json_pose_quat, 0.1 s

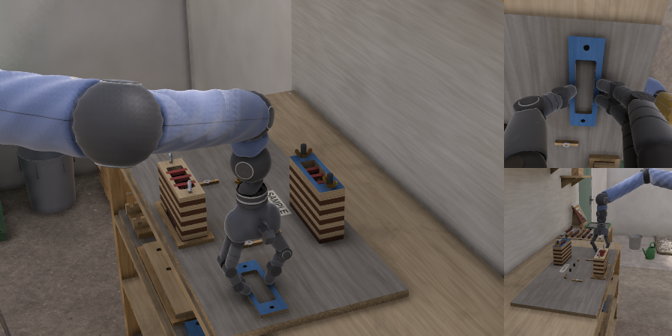R 669 -430 47, 0 0 -100, -100 1 0, 33, tips 0 -32 177, 15 24 178, -15 24 178. Base. Camera 200 -1721 1025, 30 83 -47, 93 -36 -3
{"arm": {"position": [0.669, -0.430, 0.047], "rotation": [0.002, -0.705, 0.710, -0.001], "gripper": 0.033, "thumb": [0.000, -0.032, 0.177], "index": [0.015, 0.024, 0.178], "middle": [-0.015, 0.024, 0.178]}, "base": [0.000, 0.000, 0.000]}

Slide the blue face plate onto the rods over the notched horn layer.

{"arm": {"position": [0.671, -0.426, 0.063], "rotation": [0.003, -0.705, 0.710, -0.002], "gripper": 0.019, "thumb": [0.000, -0.003, 0.166], "index": [0.015, 0.003, 0.170], "middle": [-0.015, 0.003, 0.170]}}
